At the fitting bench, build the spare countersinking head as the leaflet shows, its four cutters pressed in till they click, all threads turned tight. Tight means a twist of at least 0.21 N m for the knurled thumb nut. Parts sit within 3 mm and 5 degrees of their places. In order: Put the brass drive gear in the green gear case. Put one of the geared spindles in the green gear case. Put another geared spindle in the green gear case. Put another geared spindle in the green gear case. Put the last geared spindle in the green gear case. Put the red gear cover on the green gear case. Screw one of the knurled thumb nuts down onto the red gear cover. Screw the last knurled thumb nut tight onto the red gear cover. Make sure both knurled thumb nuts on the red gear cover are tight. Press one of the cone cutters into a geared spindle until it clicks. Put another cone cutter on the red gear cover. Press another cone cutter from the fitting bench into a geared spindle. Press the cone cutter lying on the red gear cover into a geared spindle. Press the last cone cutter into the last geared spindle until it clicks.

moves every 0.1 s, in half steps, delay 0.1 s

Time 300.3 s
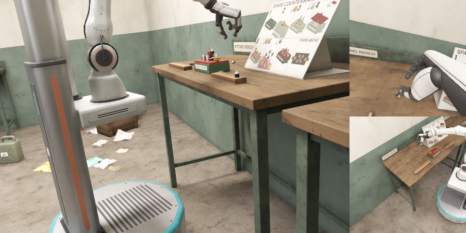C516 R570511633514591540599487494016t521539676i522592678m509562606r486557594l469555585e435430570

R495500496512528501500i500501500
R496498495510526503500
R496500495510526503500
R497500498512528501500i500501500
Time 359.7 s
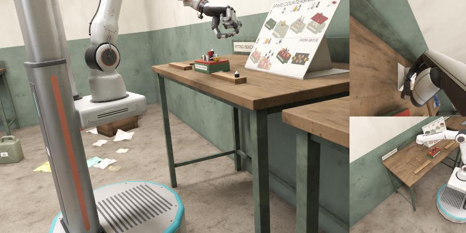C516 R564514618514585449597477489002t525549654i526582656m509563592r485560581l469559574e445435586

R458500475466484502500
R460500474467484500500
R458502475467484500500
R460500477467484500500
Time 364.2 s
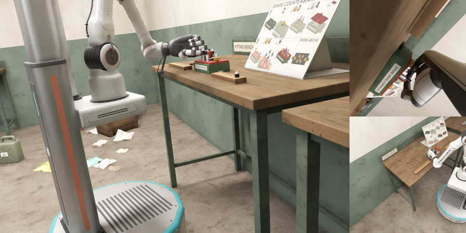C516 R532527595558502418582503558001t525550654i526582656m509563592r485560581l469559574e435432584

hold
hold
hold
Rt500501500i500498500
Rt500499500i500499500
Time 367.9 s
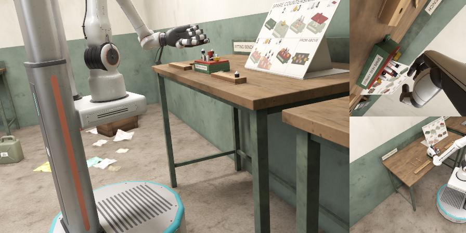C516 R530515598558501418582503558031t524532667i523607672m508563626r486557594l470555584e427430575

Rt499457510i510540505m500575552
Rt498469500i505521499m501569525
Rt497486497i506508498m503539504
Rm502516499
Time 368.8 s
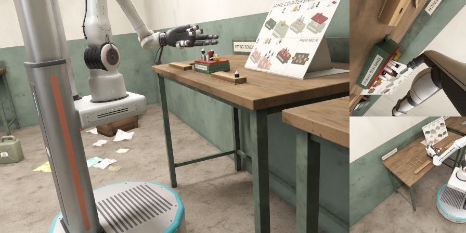C516 R530515598558501418582503558136t521484675i533642679m509650678r486557594l470555584e427430575

R508494499510498510500t500512501i500496499m500491500
R510490500515496514500t500513501i501494499m500488500
R512488501519494517500t500513500m500488500
R513488500521494519500t500513500i500493499m500488500
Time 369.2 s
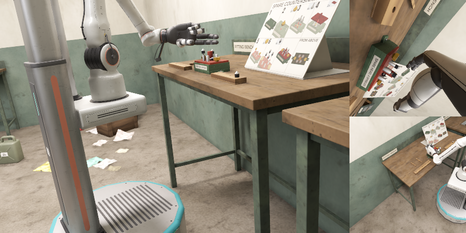C516 R532514598559512420580505560119t522497677i534636679m509639678r486557594l470555584e422429567

R513488500519494517500t500513500i500490500m500488500
R513488500519494517500t500513500i500489500m500488500
R513488500521494519500t500512500i500489500m500488500
R513488500521494519500t500510500i500489500m500488500
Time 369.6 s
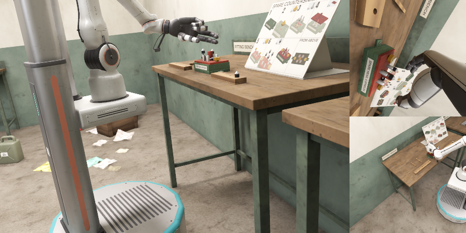C516 R535513599559531425577508563089t522514677i534624678m509624678r486557594l470555584e415429559

R513488500521494516500t500509500i500489500m500488500
R513490500521494516500t500509500i500489500m500488500
R513490500519494517500t500508500i500488500m500488500
R511490499519494517500t500508500i500488500m500488500
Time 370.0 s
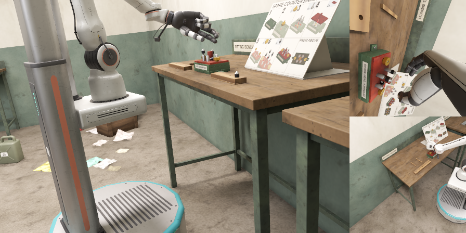C516 R538512599556549433573508568062t522526677i534610678m509608678r486557594l470555584e409430555

R508490496519496517500t500509500i500487500m500488500
R505492496521496519500t500509500i500493500m500495500
R502492497521494519500t500508500i500494500m500495500
R499494494521494516500t500502499i500496499m500497499r500500499
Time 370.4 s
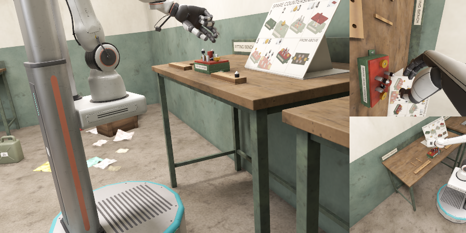C516 R539511599550565443570508571039t522536677i534597678m509596678r486557594l470555584e404431554

R498496493519496517500t501513497i499490498m500490498r500500496l500501497
R495496494519496517500t500499500i500499500m501500500r500499500l501500500
R493496492521494519500t500509498i499496499m500497499r500500499l501500499
R492498491521494519500t499496502i500504501m500504501r500500502l500500502
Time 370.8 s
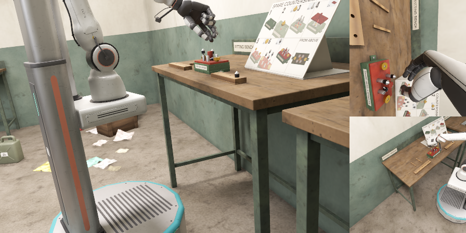C516 R538511599543578455566507575027t522543675i533591677m509591677r486557592l470556583e401432556

R491498493519496517500
R489500491521496519500i501503501
R489500491520496520500t500498500
R491498493520494520500
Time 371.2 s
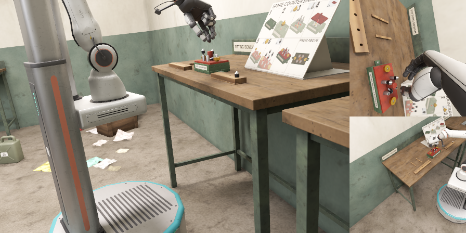C516 R535511597534589469562504578031t521540677i534593678m509593678r486557594l469556584e400431559

R491500493519494517500
R492498491519496517500
R492500491518496519500
R492500491518496519500
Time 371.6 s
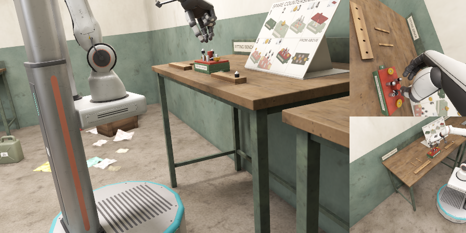C516 R533511596522596483559501581032t521540676i534593678m509593678r486557594l469556584e403431563

R492502491518496519500
R493508492518496519500
R495514494518496516500
R499520494513496513500
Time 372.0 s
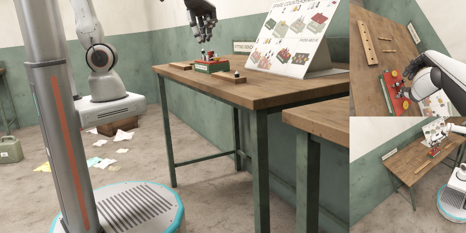C516 R531512595509600497556497583032t521540676i534593678m509593678r486557594l469556584e410429565

R501522496510496510500
R501514498505498506500
hold
hold
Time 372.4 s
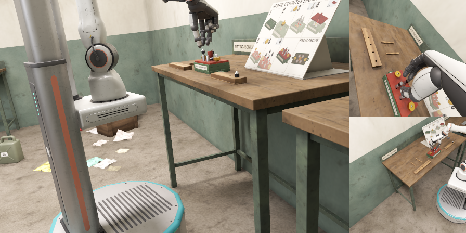C516 R530516595503600503554495584032t521540676i534593678m509593678r486557594l469556584e414429565

hold
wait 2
R499500502
hold
hold
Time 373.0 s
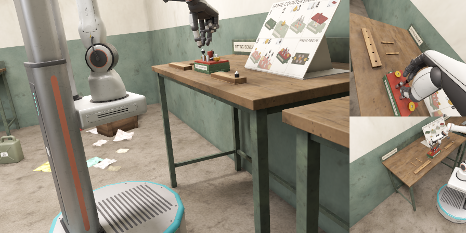C516 R530516595503600503554496584032t521540676i534593678m509593678r486557594l469556584e414429565

hold
R500514500
R500530500
R498536499
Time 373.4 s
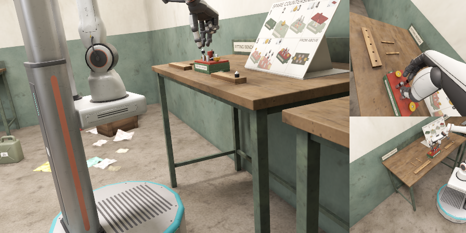C516 R530519596503600503554496584032t521540676i534593678m509593678r486557594l469556584e415429565

R498530499
R498518499
hold
hold
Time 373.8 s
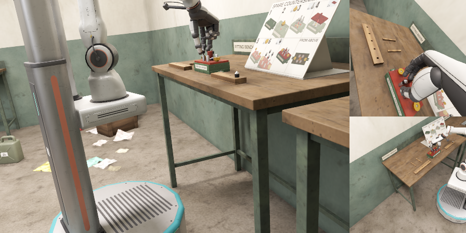C516 R530524595503600503554496584032t521540676i534593678m509593678r486557594l469556584e416429565

hold
Rt500505500i500495500m500496500
hold
Ri500494500m500495500
Rt500504500i500494500m500495500
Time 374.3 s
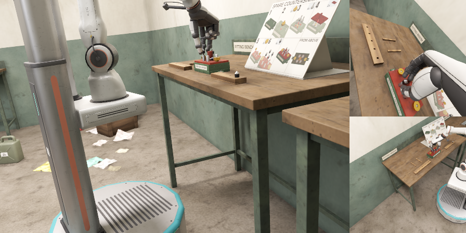C516 R530523595503600503554496584023t521544676i534588678m509589678r486557594l469556584e416429565

Rt500504500i500494500
Rt500504500i500494500m500495500
Rt500504500i500494500m500495500
Rt500504500i500494500m500495500
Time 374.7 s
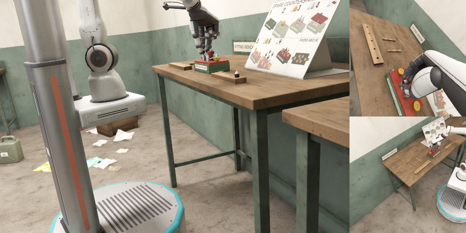C516 R530523595503600503554496584012t522549677i534581679m509583678r486557594l469556584e416429565

Rt500504500i500498499m500495500
Rt500499500m500495500
Ri499500499m500495500
Rt500504499i499498500m500500499
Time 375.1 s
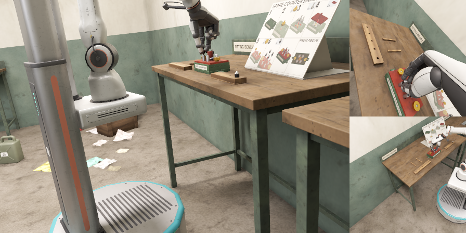C516 R530523595503600503554496584009t521548677i534579678m509578678r486557594l469556584e416429565

Rt501509498i499496500m500500499r500501497l501500498
Rt501511497i499496499m500499498r500500496l501501496
Rt500508498i499495498r500500496
Rm500496499r500500496l501501496
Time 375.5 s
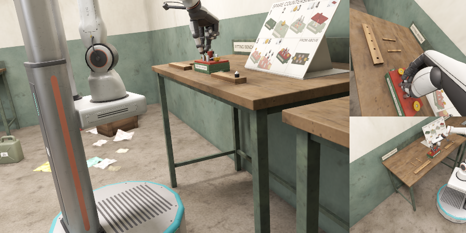C516 R530523595503600503554496584006t521552676i534579678m509579677r486557590l470557581e416429565

Ri499494498r500500496l501501497
Rr500501496l501501497
Rr500501496l500501497
R500506500t501514496i498492498m499494497r500501496l500501497
